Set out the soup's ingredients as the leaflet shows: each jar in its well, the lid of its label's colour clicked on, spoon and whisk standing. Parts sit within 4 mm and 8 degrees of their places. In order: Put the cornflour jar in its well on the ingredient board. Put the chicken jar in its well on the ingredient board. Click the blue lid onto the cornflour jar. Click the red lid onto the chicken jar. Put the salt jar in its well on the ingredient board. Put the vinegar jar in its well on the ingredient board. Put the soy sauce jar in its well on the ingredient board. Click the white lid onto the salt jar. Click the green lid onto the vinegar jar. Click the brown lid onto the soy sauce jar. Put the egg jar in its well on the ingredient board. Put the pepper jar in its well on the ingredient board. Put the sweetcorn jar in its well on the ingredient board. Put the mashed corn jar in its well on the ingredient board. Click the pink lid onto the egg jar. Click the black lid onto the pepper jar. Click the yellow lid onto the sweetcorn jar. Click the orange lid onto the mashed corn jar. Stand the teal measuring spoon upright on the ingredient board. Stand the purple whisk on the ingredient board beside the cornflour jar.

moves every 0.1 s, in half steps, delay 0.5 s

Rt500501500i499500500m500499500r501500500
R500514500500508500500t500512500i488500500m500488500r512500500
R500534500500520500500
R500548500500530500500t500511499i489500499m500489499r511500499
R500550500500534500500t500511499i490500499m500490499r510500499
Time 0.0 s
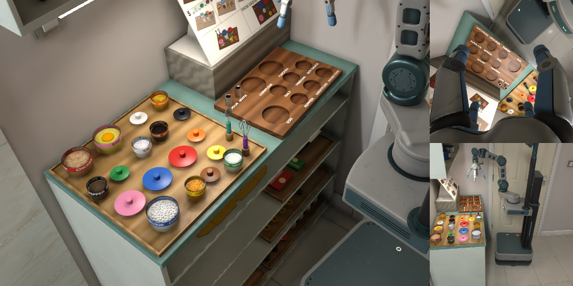C546 R545672538500600500426500433160t500407658i593500658m500593658r407500658e601628498

R500546500500538500500t500512500i489500500m500489500r511500500
R500544500500540500500t500512500i488500500m500488500r512500500
R500542500500538500500t500513500i488500500m500488500r512500500
R500542500500538500500t500512500i488500500m500488500r512500500
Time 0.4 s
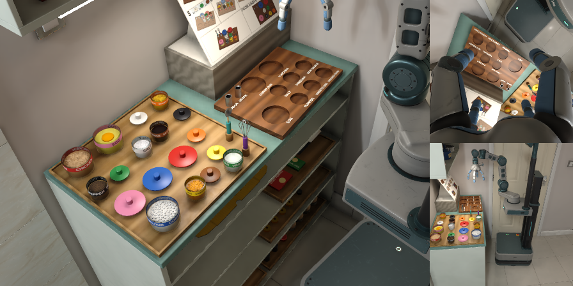C546 R545676538500600500420500440145t500418658i583500658m500583658r417500658e602628498

R500544500500538500500t500505500i489500500m500489500r511500500
R501546498502538501500t500504500i495500500m500495500r505500500
R501548498502536501500t500501500i499500500m500499500r501500500
R500548500500532500500t500507499i492500499m500492499r508500499
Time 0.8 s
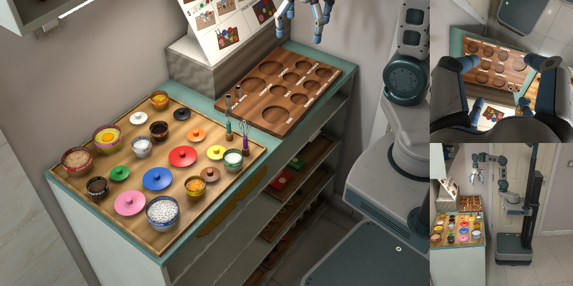C546 R545686538501600500406500465118t500432657i570500658m500570658r430500658e603628497

R500536500499520502500t500501500i498500500m500498500r502500500
R500516500499508502500t500506499i490500499m500490499r510500499
Rt500498500i502500500m500502500r498500500
hold
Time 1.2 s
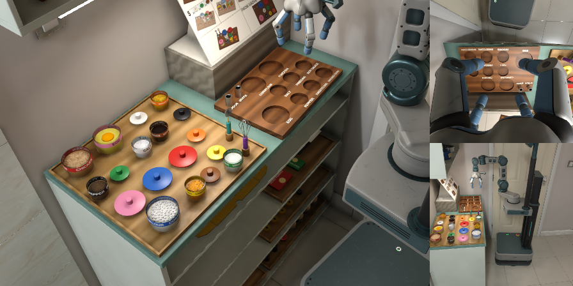C546 R545696538500600500400500492099t500441657i559500658m500559658r441500658e604628496

Rt500496501
R500500500
B500500503
B500500507
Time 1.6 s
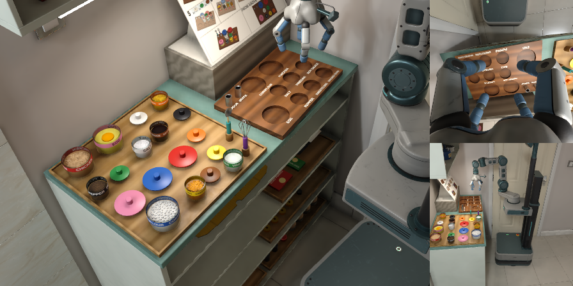C546 R545702538500600500400500505088t500446657i553500657m500553657r447500657e603628496

B500500513
B500500518
B500500522
B500500526
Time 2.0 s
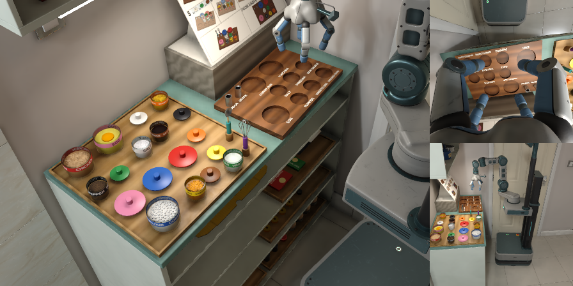C546 R545702538500600500400500505095t500442657i557500657m500557657r443500657e603628496

B500500530
R498500499 B500500535
B500500539
B500500544
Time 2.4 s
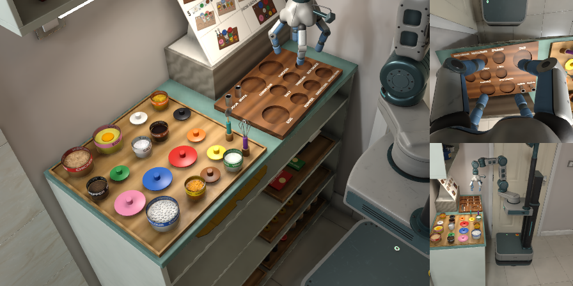C546 R541702534500600500400500500096t500442658i557500657m500557657r443500657e602628496

B500500548
B500500551
B500500554
B500500558
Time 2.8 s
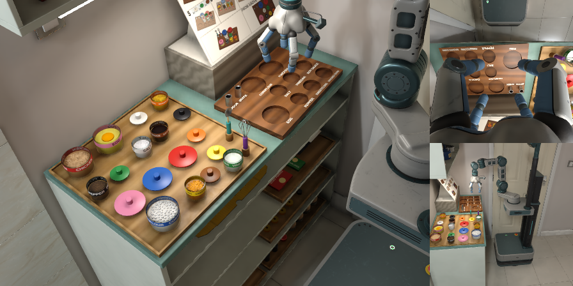C546 R532702526500600500400500491096t500442658i557500657m500557657r443500657e597628494

B500500562
B500500565
B500500568
B500500571
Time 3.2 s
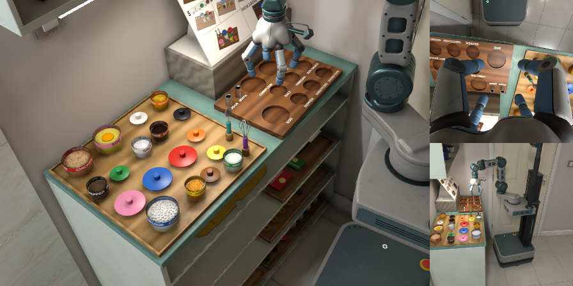C546 R522702514500600500402500478096t500442658i557500657m500557657r443500657e589628490

R500500497 B500500574
B500500576
B500500578
B500500580
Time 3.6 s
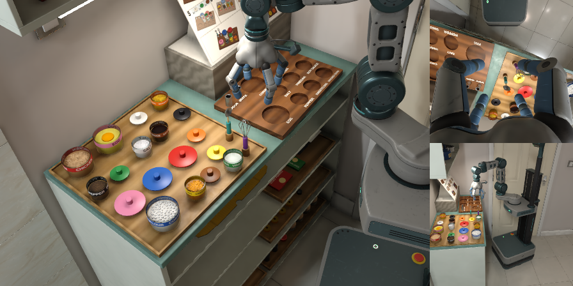C546 R510702494500600500408500460096t500442658i557500657m500557657r443500657e580628483

B500500582
B500500583
B500500584
B500500585
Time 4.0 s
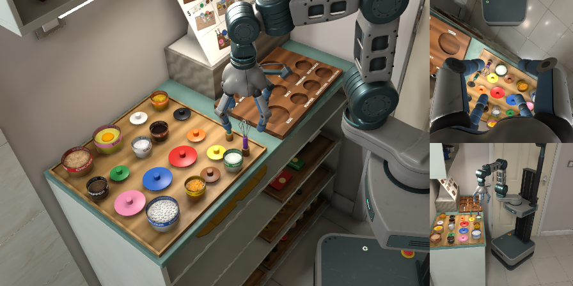C546 R501702467500600500420500440096t500442658i557500657m500557657r443500657e572628473

B500500586
B500500587
B500500587
B500500586
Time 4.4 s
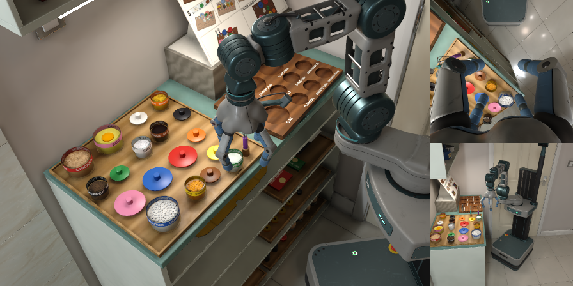C546 R498702433500600500439500420096t500442658i557500657m500557657r443500657e566628460

B500500585
B500500585
B500500584
B500500583
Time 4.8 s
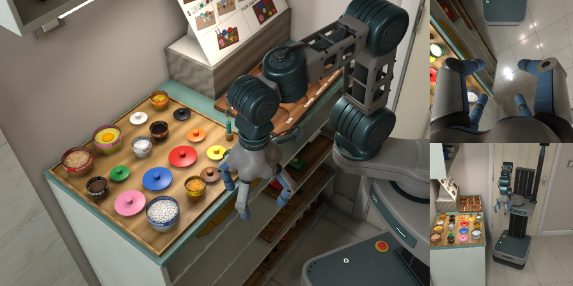C546 R504702401500600500462500407096t500442658i557500657m500557657r443500657e563628445

B500500581
B500500579
B500500577
B500500575
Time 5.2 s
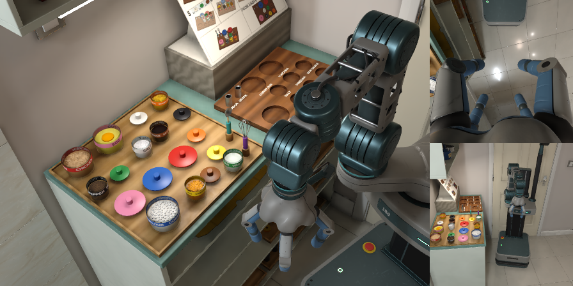C546 R519702372500600500488500401096t500442658i557500657m500557657r443500657e564628429

B500500573
B500500570
B500500567
B500500563
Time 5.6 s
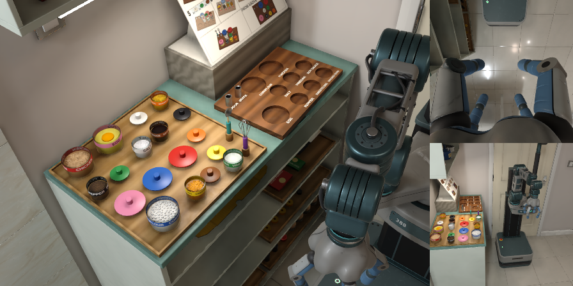C546 R539702349500600500512500401096t500442658i557500657m500557657r443500657e568628415

B500500560
B500500556
B500500553
R497500500 B500500549
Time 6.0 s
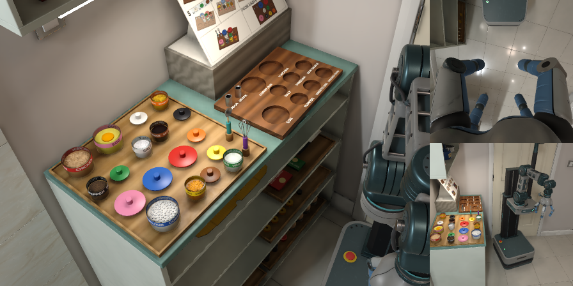C546 R561702333500600500534500406096t500442658i557500657m500557657r443500657e575628404

B500500545
B500500541
B500500537
B500500532
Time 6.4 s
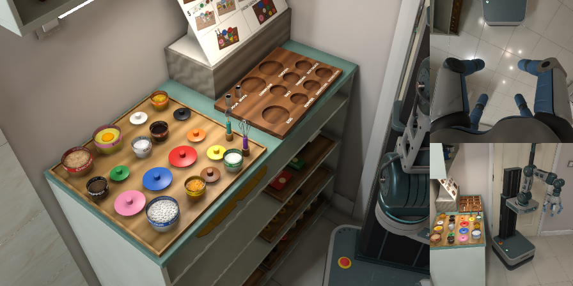C546 R579702325500600500548500413096t500442658i557500657m500557657r443500657e583628396

B500500527
B500500523
B500500519
B500500514
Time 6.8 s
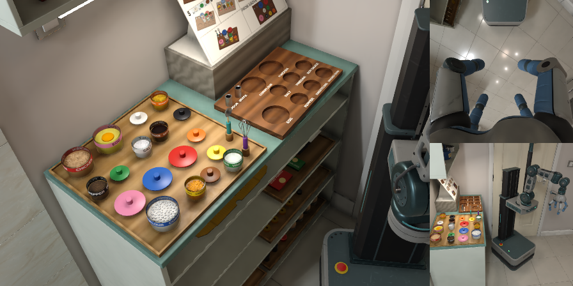C546 R597702320500600500561500421096t500442658i557500657m500557657r443500657e589628392

R497500500 B500500509
B500500505
B500500500
B501500495
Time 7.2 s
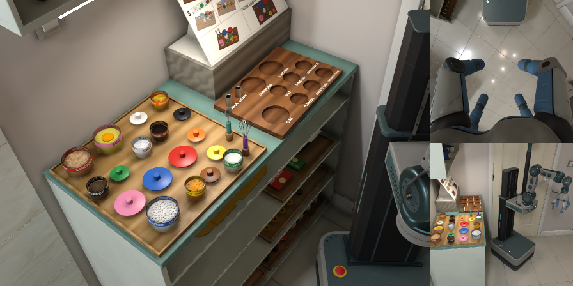C546 R606702318500600500567500426096t500442658i557500657m500557657r443500657e594628389

B503500489
B505500483
B506500478
B507500473
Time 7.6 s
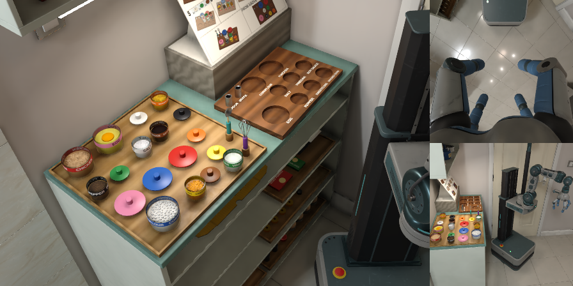C546 R610702318500600500569500428096t500442658i557500657m500557657r443500657e595628388

B508500469
B509500465
B510500460
B512499455
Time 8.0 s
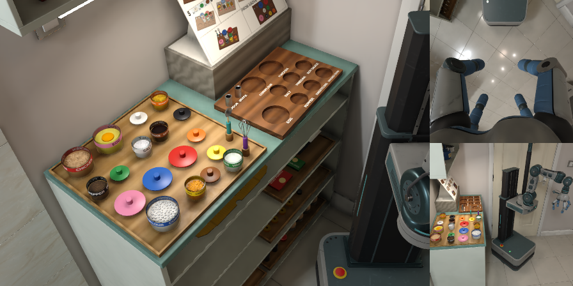C546 R606702317500600500567500426096t500442658i557500657m500557657r443500657e594628388

R497500500 B513499451
B514499448
B516499445
B517499441
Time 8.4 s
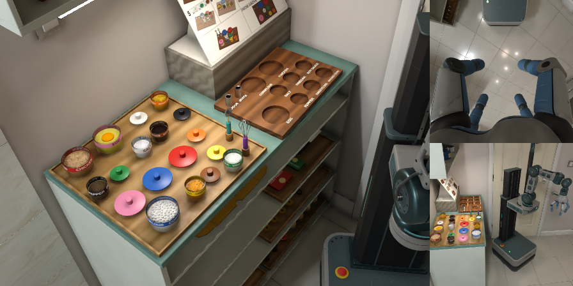C546 R593702316500600500559500419096t500442658i557500657m500557657r443500657e589628387

B517499437
B518499433
B519499430
B520499427
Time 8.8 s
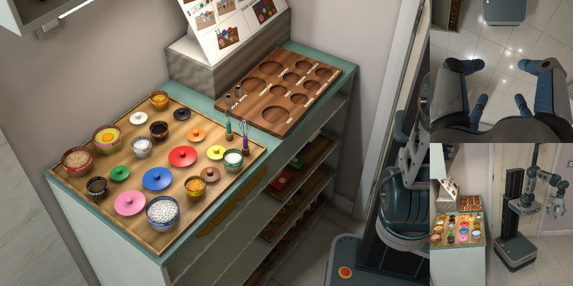C546 R576702315500600500548500412096t500442658i557500657m500557657r443500657e581628387

B520498425
R499498502500502500500 B521498422
B522498421
B522498420
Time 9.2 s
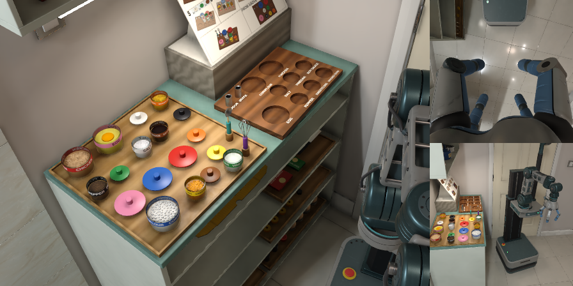C546 R552702319500600500530500405096t500442658i557500657m500557657r443500657e570628388

B522498419
B522498418
B523498417
B523498416
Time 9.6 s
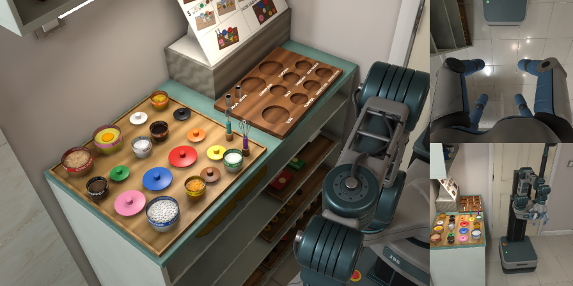C546 R524702329500600500507500400096t500442658i557500657m500557657r443500657e558628392

B523498415
B523498415
B523498416
B522498418
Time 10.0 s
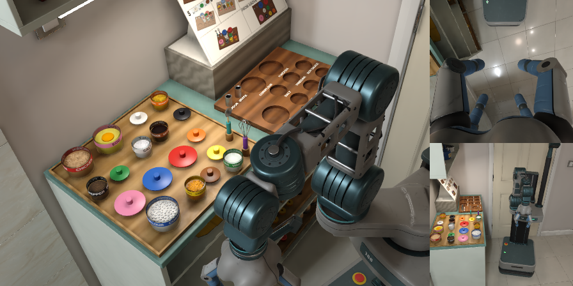C546 R495702350500600500478500402096t500442658i557500657m500557657r443500657e547628400

B522498419
B522498419
B522498421
B521498423
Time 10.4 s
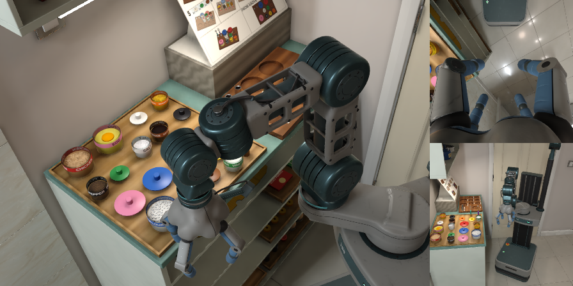C546 R474702376500600500453500412096t500442658i557500657m500557657r443500657e537628410

B520498426
B519498428
B519498430
B518498433
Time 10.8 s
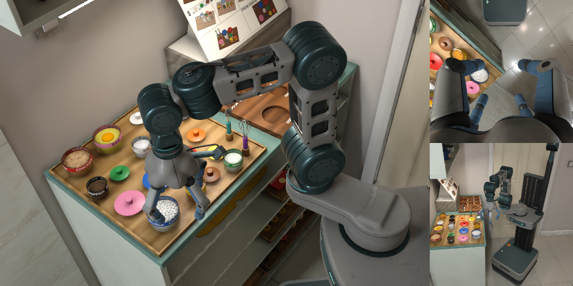C546 R461702406500600500432500426096t500442658i557500657m500557657r443500657e530628423

B517498437
R501500498 B516498441
B515498444
B514498448
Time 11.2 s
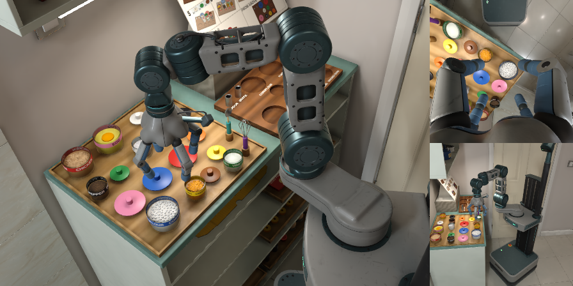C546 R456702434500600500417500444096t500442658i557500657m500557657r443500657e527628435

B513498452
B512498457
B511499461
R498500499 B509499465
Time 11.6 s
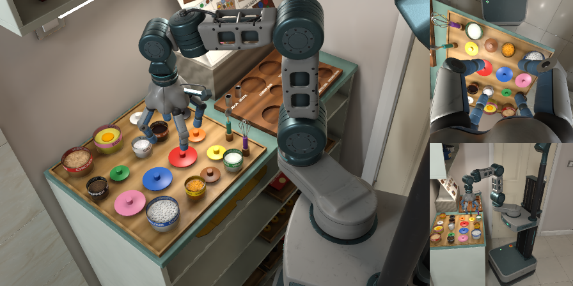C546 R457702459500600499408500461096t500442658i557500657m500557657r443500657e527628446

B508499468
B507499473
B506499478
B504499483
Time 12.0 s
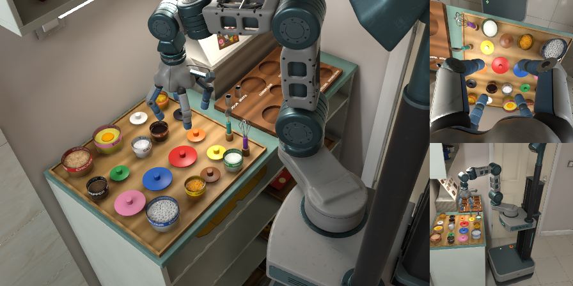C546 R460702477500600499403500475096t500442658i557500657m500557657r443500657e529628454

R500500497500498500500 B502499488
B501499493
hold
hold
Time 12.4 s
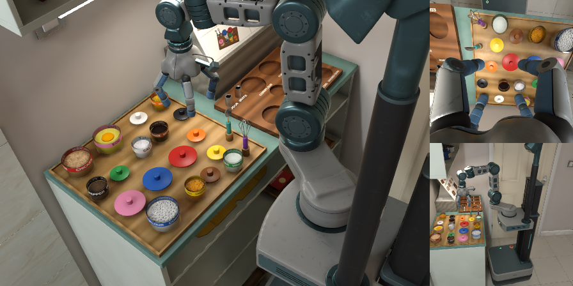C546 R464702488500600499401500483096t500442658i557500657m500557657r443500657e530628460

hold
R495494484 B500500500
R489492465502500501500
R483504438502500504500
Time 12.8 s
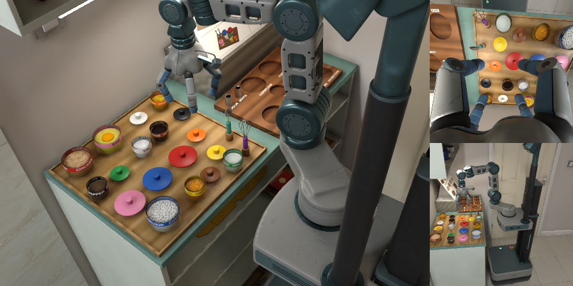C546 R465702490500600499401500485096t500442658i557500657m500557657r443500657e530628461

R477522419504500505500
R474534407504500505500
R471538403505500506500
R471538403504500508500
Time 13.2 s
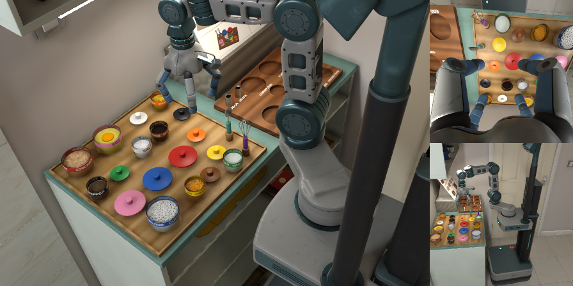C546 R464702488500600500401500485096t500442658i557500657m500557657r443500657e530628461

R473538404504502508500
R473540404504502508500
R471540403506500509500
R471538403504500508500
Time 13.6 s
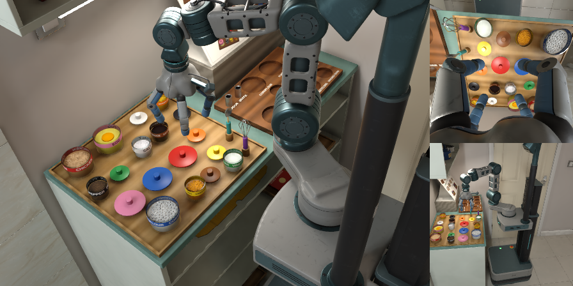C546 R459706471496600503401497485096t500442658i557500657m500557657r443500657e532628457

R473538404504500508500
R474544407504500505500
R475548415504500505500
R482548440
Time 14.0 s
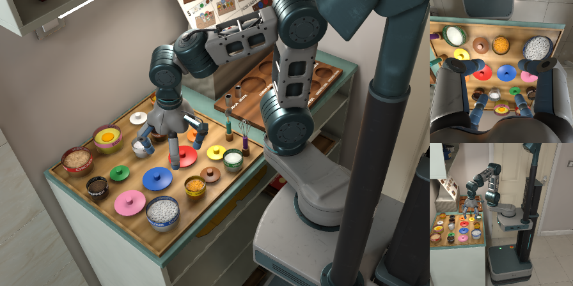C546 R453715451491599507401492486096t500442658i557500657m500557657r443500657e528628455

R492542467
R499524487
R500508497
hold
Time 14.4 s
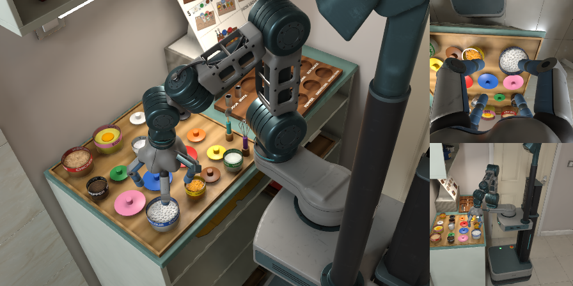C546 R447724431486598511402488486096t500442658i557500657m500557657r443500657e518628449

hold
hold
R499518502
R499538502
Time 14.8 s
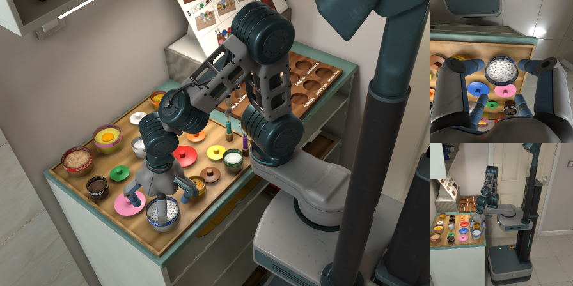C546 R446731424485598511402487486096t500442658i557500657m500557657r443500657e510628443

R499546502
R499544502
R499536502
R500526500
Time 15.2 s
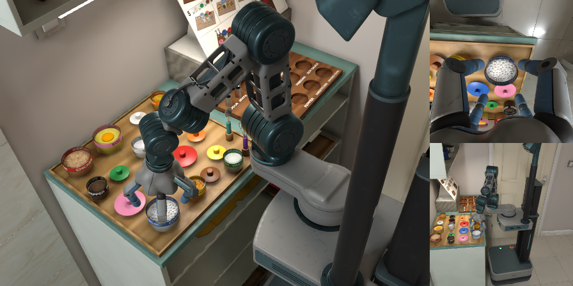C546 R445731425485598511402487486096t500442658i557500657m500557657r443500657e510628443

hold
R500504500
R500500500
hold
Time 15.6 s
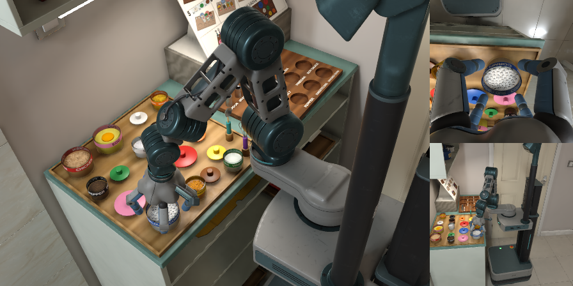C546 R445741425485598511402487486096t500442658i557500657m500557657r443500657e504629441

hold
Rt500512500i489500500m500489500r511500500
Rt500507499i489500499m500489499r511500499
Rt500503500i496500500m500496500r504500500
Rt500501500m500500501r500500501
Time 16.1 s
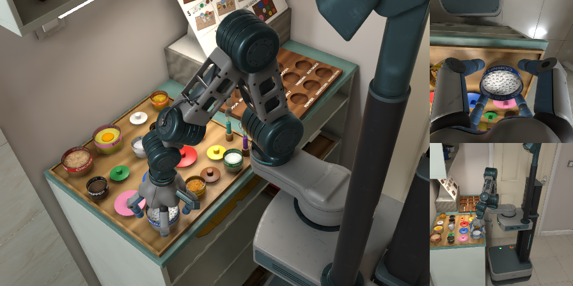C546 R445743425485598511402487486096t500442658i557500657m500557657r443500657e502630439

Rt500513498i482500497m500483497r517500497
Rt500524493i465500489m500465489r535500489
Rt500531489i455500481m500455481r545500481
Rt500528491i459500484m500459484r541500484
R500488503t500525493i462500486m500462486r538500486
R500468503t500523493i464500487m500464487r535500487
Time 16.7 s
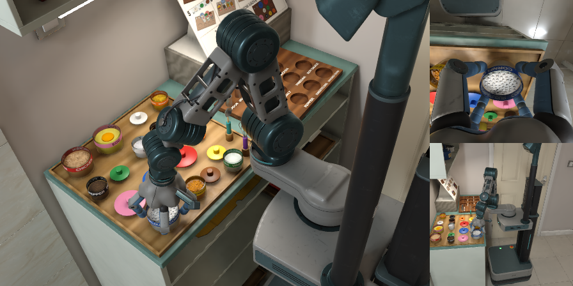C546 R445743425485598511402487486083t500448657i551500657m500550657r450500657e502630439

R503444512t500522494i465500488m500466488r534500488
R509422531i467500489m500467489r533500489
R515418555t500521494r532500489
R521430577
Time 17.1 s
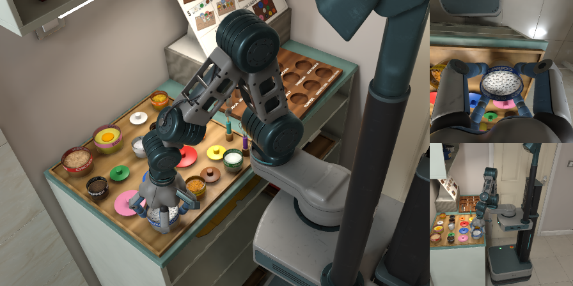C546 R445743425485598511402487486076t500452657i548500657m500548657r453500657e502630440

R523448591500502500500
R526462600
R528470604
R528474604502502501500
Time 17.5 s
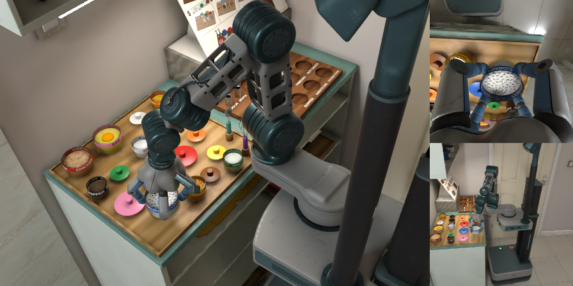C546 R446730429485598511402486486077t500452657i548500657m500548657r452500657e510628445

R528474604
R528474604501504498500
R531476604501504498500e527498514
R532480602
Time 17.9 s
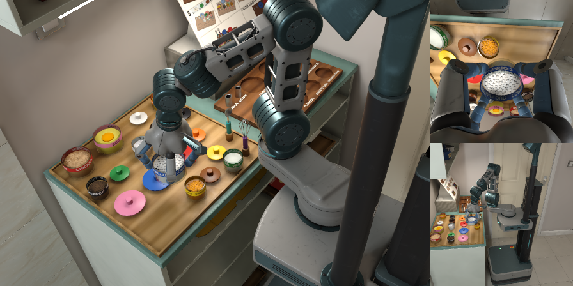C546 R451720449485598511402486487077t500452657i548500657m500548657r452500657e525628453

R538484601502502501500
R541488601
R543492600500504500500
R549498600
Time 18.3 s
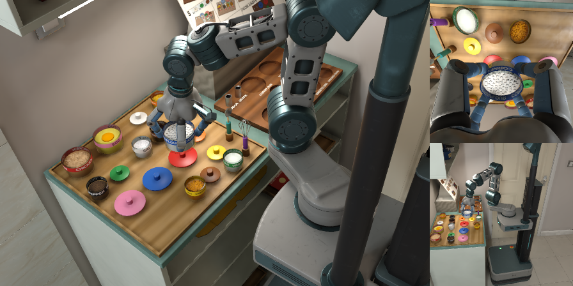C546 R457716468485598511402486488077t500452657i548500657m500548657r452500657e534628456

R553504597
R555508594502504501500
R560512591
R563516587
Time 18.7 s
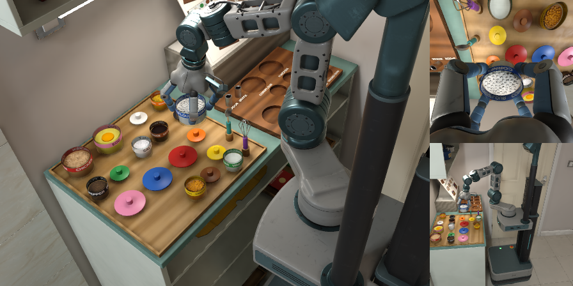C546 R465712492485598511402486489077t500452657i548500657m500548657r452500657e539628458

R564520586503502500500
R567522585
R567522585500504500500
R568522584
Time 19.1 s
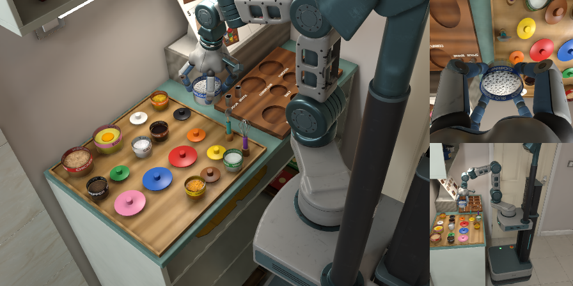C546 R476714513485598511401486492077t500452657i548500657m500548657r452500657e540628462

R566526582
R565530581503502500500
R558538574
R547554561
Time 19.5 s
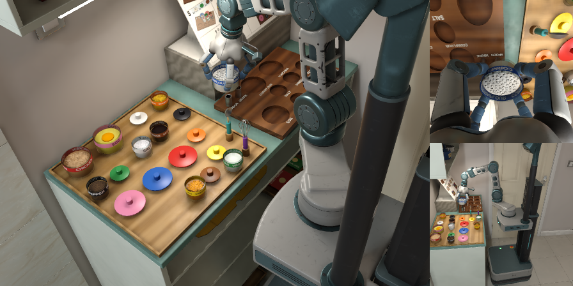C546 R490718531486598512401486492077t500452657i548500657m500548657r452500657e541629469

R532560541
R516554519
R505534504
R500514500
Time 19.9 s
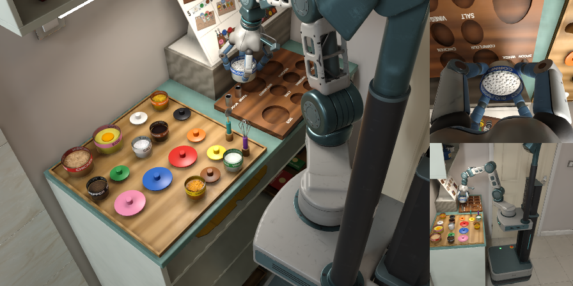C546 R504725549486598512401486494077t500452657i548500657m500548657r452500657e542632480

hold
hold
hold
hold
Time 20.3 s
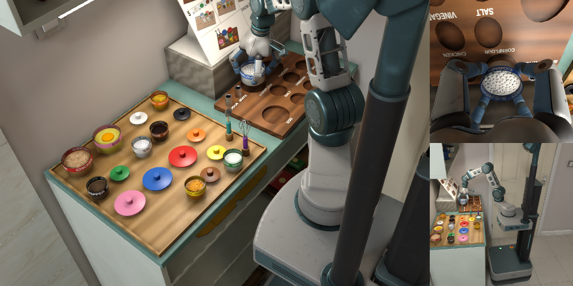C546 R510736556486598512401486494077t500452657i548500657m500548657r452500657e543636490

hold
R500504497
R501510496
R502516497
R501516498
R500518500
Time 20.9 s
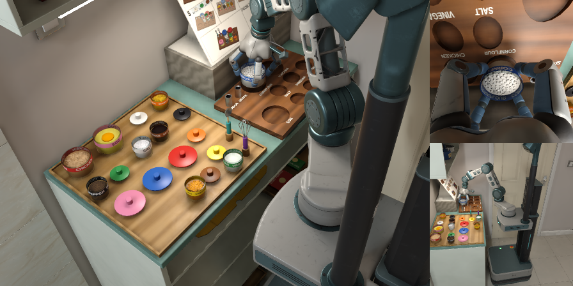C546 R510738556486598512401486494077t500452657i548500657m500548657r452500657e542637491

R500518500
R501512498
Rt500520495i467501489
hold
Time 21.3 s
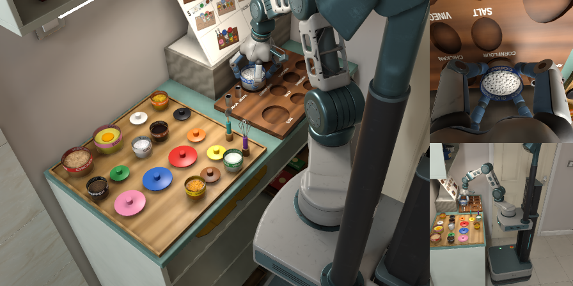C546 R510740556486598512401487494077t500452657i548500657m500548657r452500657e542637492

hold
R500502500t500510498i483500496m500483496r517500496
Rt500500499i500500499m500501500r499500500
R500500500t500498500i502500500m500502500r498500500
